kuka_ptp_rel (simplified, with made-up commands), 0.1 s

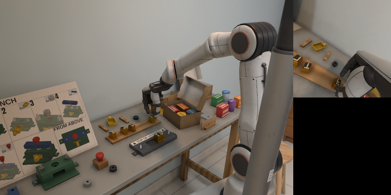R joints 0 7 115 7 25 -24, 643 36 66, 0 0 -100, 99 13 0, 20, tips 22 37 176, 22 95 178, 9 62 105, -14 57 93, -30 56 85. Torso joints 377. Base. Camera -329 593 649, 80 -44 -41, -48 -88 0

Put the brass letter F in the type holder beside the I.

PTP_REL {A1 0.00, A2 0.43, A3 0.35, A4 0.76, A5 -0.88, A6 -0.34}
GRIP(15.0)
SET_thumb({thumb_x 0.1, thumb_y 1.0, thumb_z 0.0})
SET_index({index_x 0.1, index_y -1.4, index_z -0.2})
